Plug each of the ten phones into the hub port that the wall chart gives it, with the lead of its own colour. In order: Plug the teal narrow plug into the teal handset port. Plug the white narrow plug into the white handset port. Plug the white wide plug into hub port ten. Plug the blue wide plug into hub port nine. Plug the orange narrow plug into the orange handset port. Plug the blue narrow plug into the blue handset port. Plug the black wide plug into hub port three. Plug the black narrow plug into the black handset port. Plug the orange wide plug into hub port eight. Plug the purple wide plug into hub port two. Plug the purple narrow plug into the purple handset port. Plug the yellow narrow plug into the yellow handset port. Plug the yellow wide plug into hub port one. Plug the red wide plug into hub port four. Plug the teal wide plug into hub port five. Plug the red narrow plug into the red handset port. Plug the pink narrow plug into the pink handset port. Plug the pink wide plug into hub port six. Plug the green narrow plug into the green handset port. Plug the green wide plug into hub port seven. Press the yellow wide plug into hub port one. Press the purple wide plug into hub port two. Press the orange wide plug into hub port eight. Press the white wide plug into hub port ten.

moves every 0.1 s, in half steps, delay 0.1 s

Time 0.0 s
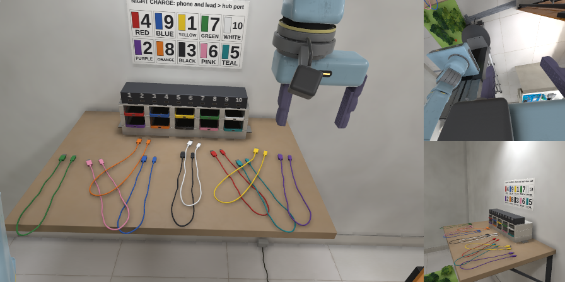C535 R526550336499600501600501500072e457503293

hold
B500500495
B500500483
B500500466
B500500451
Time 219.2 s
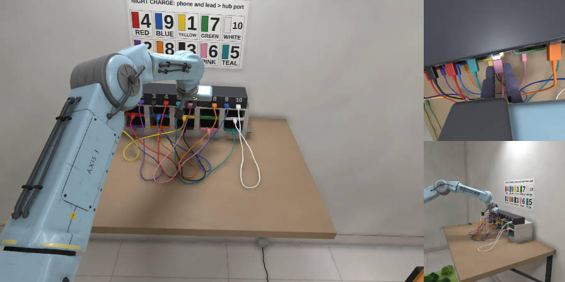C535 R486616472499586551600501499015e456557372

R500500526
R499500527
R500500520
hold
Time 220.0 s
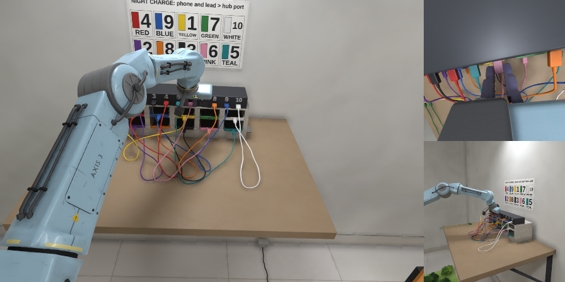C535 R486616474499587550600502499015e457561374

hold
hold
R501498498
R499488492
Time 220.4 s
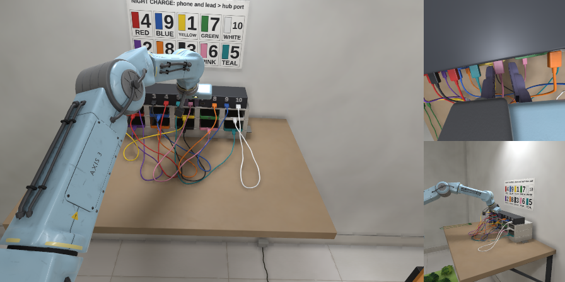C535 R486616475499586551600501500023e457559374

R495476481e483472487
R482468471498500499500
R465470463496500499496
R443482456492500501500
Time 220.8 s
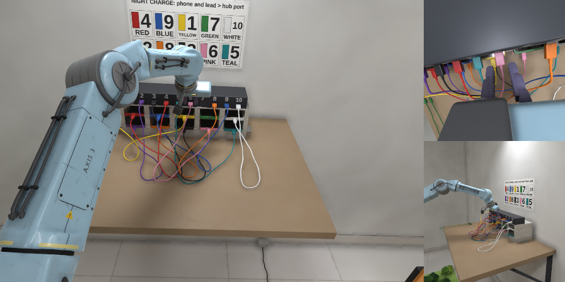C535 R484612471499586551600501500023e453554371

R424496454489500501500
R410504459488500499500
R407504464488500499500
R404504464487498500500
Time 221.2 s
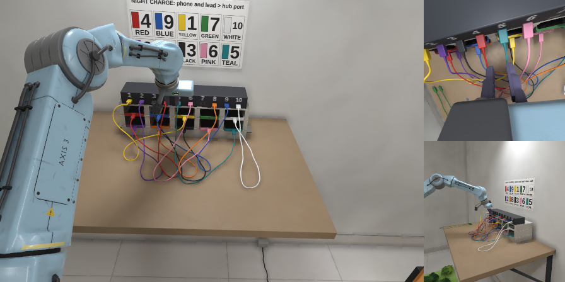C535 R469610462499589545600501500019e442544365

R408504462486498499500
R409504460487500500500
R408504459487500500500
R410504459488500499500e438490475
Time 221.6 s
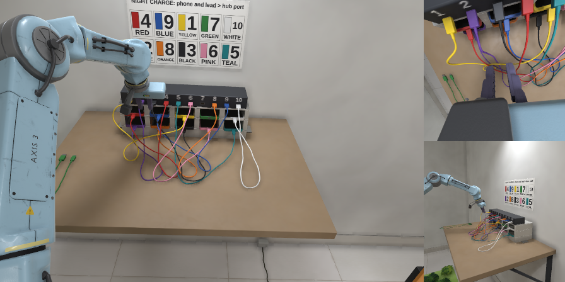C535 R448611453499593537600501500019e429539360

R411510459488500499500e440494476
R410516459487500500500e446498479
R412522460487498500500
R415532463488498499500
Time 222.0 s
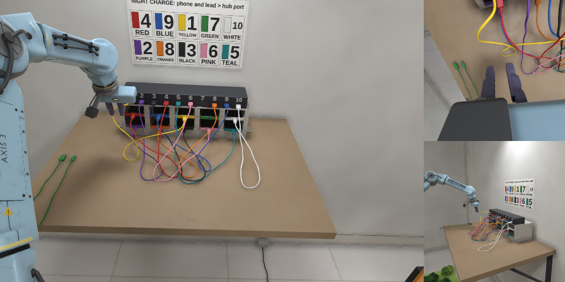C535 R428613444499596528600501500019e416538354

R418544462488500499500
R422550463490500500500
R426548465490498500500
R430544469490498500500
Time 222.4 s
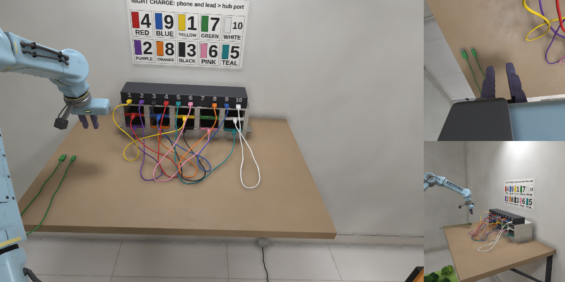C535 R410622436499598520600500500019e406540351

R444538475492500501500
R461526482
R476516489497500500500
R489508494
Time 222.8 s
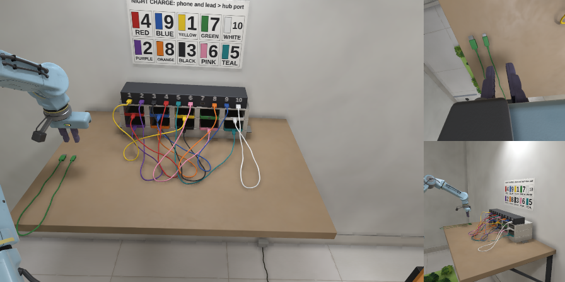C535 R398630431499599514600501501019e399544350

hold
hold
hold
hold
R497506500508500499500
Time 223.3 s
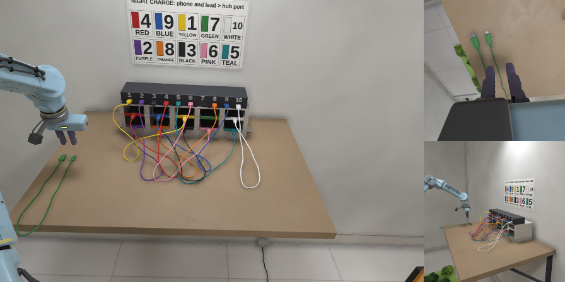C535 R396631430499599514600501501019e398544350

R493516502520498500500e483496482
R486526502532496502500e472496474
R485534503540496503500e469496471
R486538505540496503500e482498484
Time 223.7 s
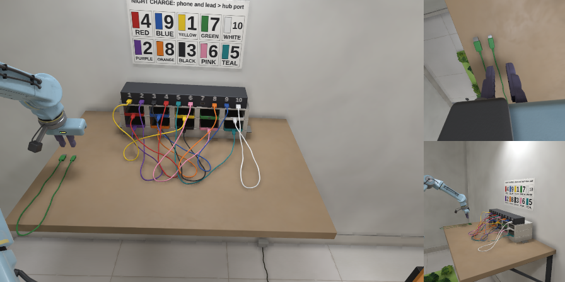C535 R395633430499597523600501502019e395544347

R490540510534498501500e505500504
R495548519523500500500
R496556528510500500500
R496552528
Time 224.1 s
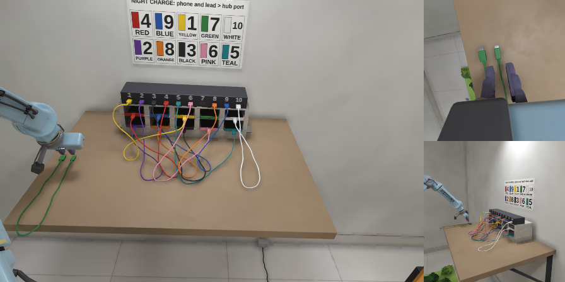C535 R392643433497587549600501505019e394545347

R499536522
R500518513
R500510507
hold
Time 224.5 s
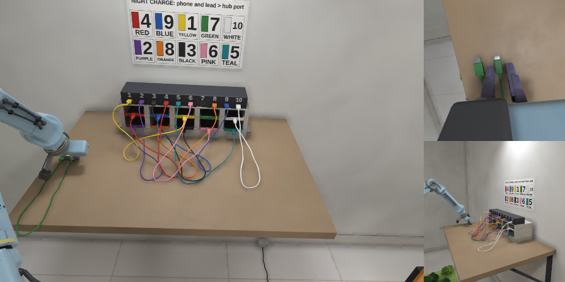C535 R392651438497586550600501505019e395551353

R500502500500500500481
hold
hold
hold
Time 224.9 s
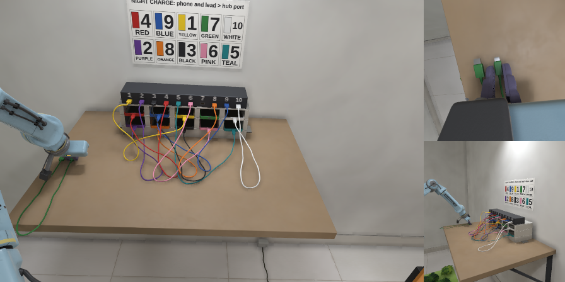C535 R392652438497586550600501505012e395552354

hold
hold
R500486493
R502466484
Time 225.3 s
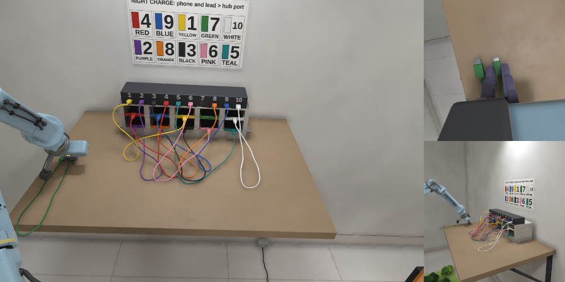C535 R392652438497586550600501505011e395552354

R508438470
R516422462
R545424461
R569436462498502499500
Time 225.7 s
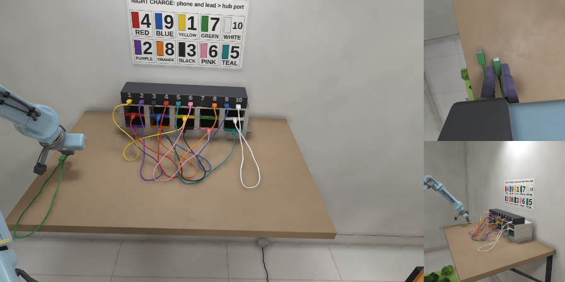C535 R394640432497586551600501505011e396542346

R585448465
R590452465
R594454466499502502500e570446475
R591456467e564454473
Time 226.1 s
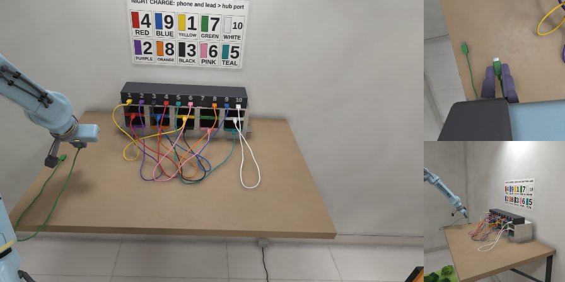C535 R411627424498586550600501504011e410527340

R593458471498502499500e568458474
R598462477498502499500e570466478
R602470485e568474484
R605476492500502500500
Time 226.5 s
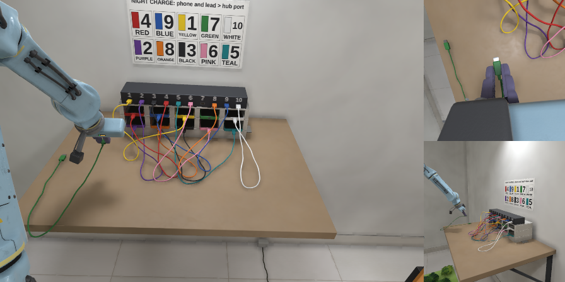C535 R431618418498587550600501502011e425518334

R606480501
R606484503500502500500
R606486506502502501500
R608486507
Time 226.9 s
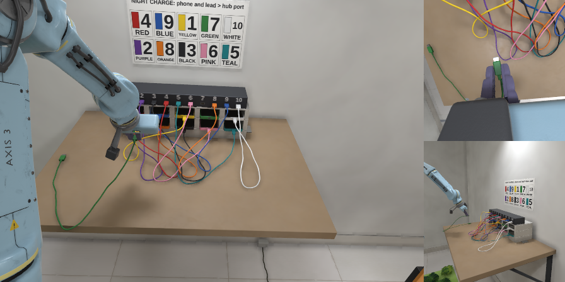C535 R454614417499587550600501501011e439515333

R605486515
R599488528500502500500
R588490553e528528542
R574492572e520540556
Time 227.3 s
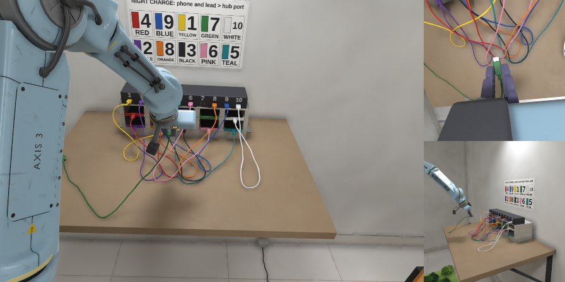C535 R477611420498586551600502500011e451517336

R559494588501502498500e516550565
R544496597e513556568
R536496601e515564572
R536498601e519572570
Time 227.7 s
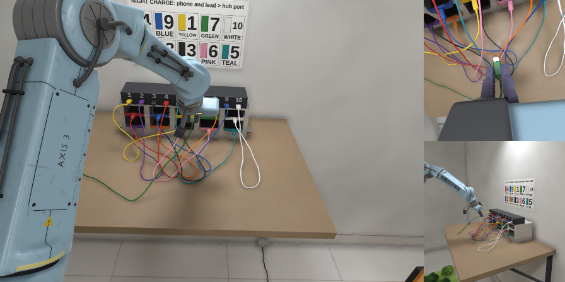C535 R490609438499586551600501500011e455527350

R532506593e523576565
R528518582e525578560
R519550557e522570547
R510578533e518558536
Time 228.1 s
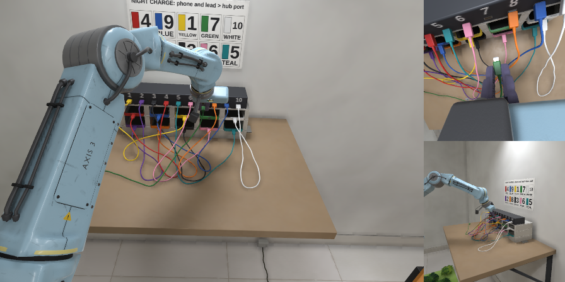C535 R498611458499586550600501500011e460544364

R509578525e515550529
R513562523e516548525
R515542519e518542519
R515522517e515532514
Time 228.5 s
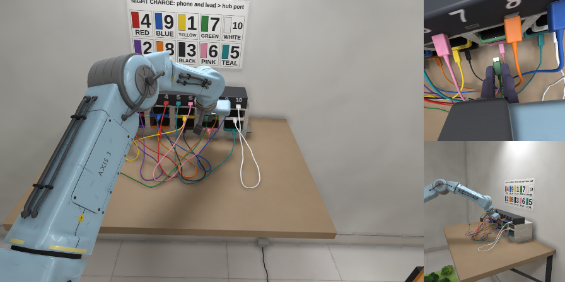C535 R500625464499586551600501499011e464556371

R508508509e508516506
R503502502e503504502
hold
hold
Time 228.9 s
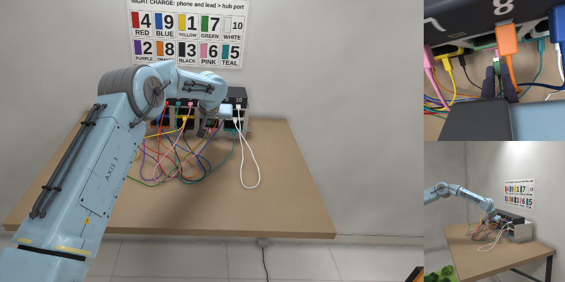C535 R503629467499586551600501499011e466560372

hold
R501502511507498500500
R504502521512498501500
R505502519507500500500
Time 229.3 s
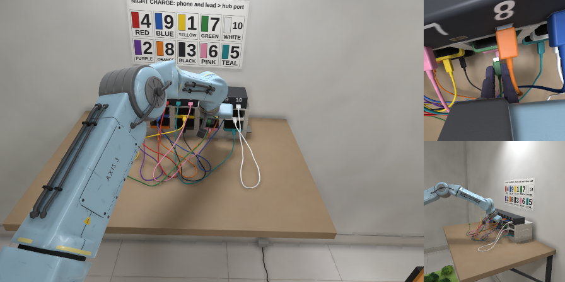C535 R503629468499584554600502500011e467561373

R499500514
R497500513
R499500514
R499498517
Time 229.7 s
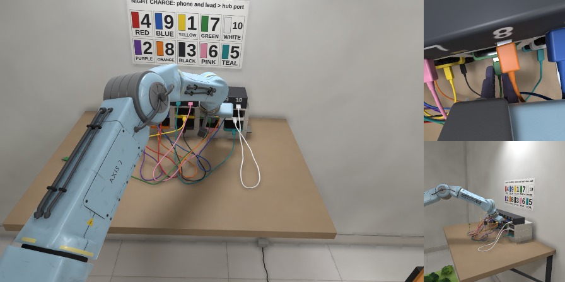C535 R503629471499583555600502500011e468563374

R500500520
R501500516
hold
hold
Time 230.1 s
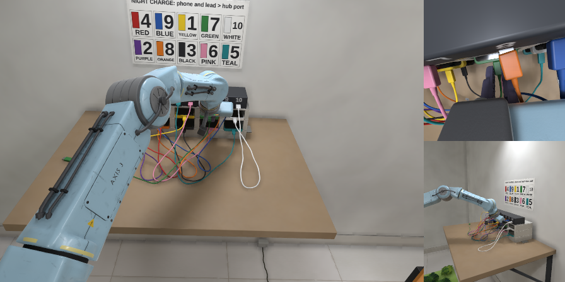C535 R503629473499584555600502500011e469566375

R501500506
R500500500503500500510
R500500500503500500508
hold
hold
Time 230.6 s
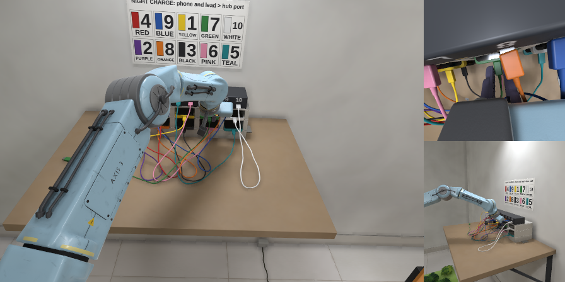C535 R503629473499583556600502500018e468565374

R502496497
R500486490
R498470483500500500504
R496440479498498499500
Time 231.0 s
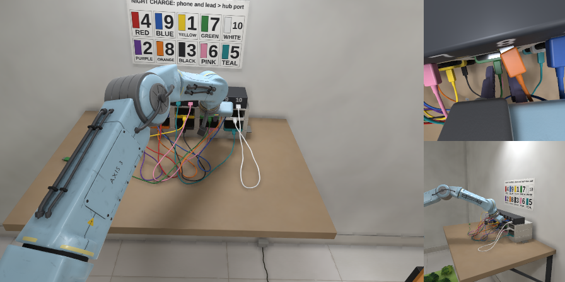C535 R503628472499583556600502500019e468564374

R493420480496496499500
R477426480494490501500
R456446479493482500500
R427474474491474498500
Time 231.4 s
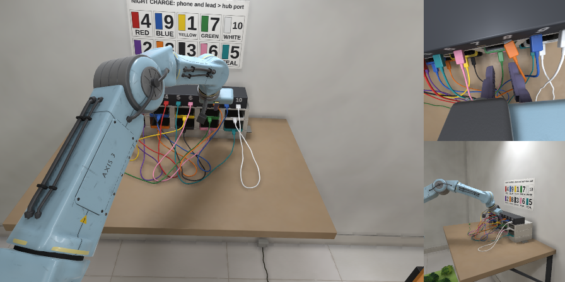C535 R501614467497584554600501504023e466554369

R408492469491468498500e461462482
R396500471488464499500e457470487
R398502475488462496500e460480492
R398504475486460495500
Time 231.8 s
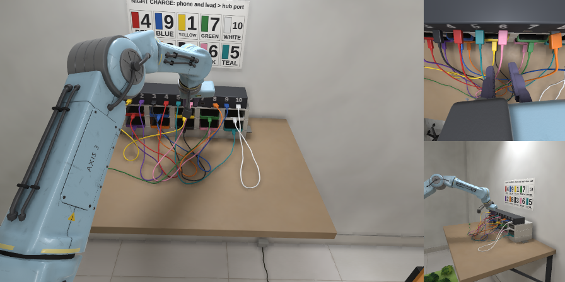C535 R482610461486588546596501526023e458546365

R397502474486460495500
R396502471488462493500
R398502469488462493500
R398502469489462491500
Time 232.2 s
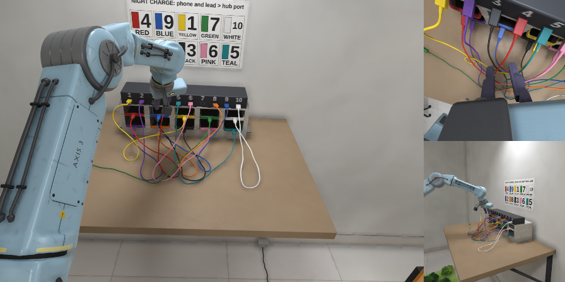C535 R459611456479592532585501553023e449542364

R400502469489462491500
R397500466492460491500
R400502469492462491500
R398508469490462490500
